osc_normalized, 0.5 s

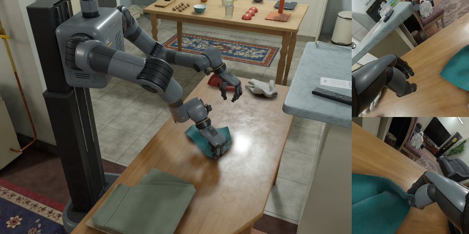R 563 -102 746, 0 -2 -100, 85 -53 1, 0, tips 16 38 124, 24 50 125, 6 49 125, -13 48 121. L 597 196 844, -3 -1 -100, -99 12 3, 22, tips 17 -30 123, 25 -67 125, 6 -69 124, -15 -70 121. Base. Camera 586 -1157 1657, -15 81 -57, 99 17 -1

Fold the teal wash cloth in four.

[0.004, -0.009, 0.019, 0.017, 0.015, 0.492, 1.00, 0.000, 0.000, 0.000, 0.000, 0.000, 0.000, 0.000, 0.000, 0.000, 0.000, 0.000, 0.000, 0.000, -0.265, -0.160, 0.005, 0.029, 0.302, 0.38, 0.000, 0.000, 0.000, 0.000, 0.000, 0.000, 0.000, 0.000, 0.000, 0.000, 0.000, 0.000, 0.000, 0.000, 0.000]
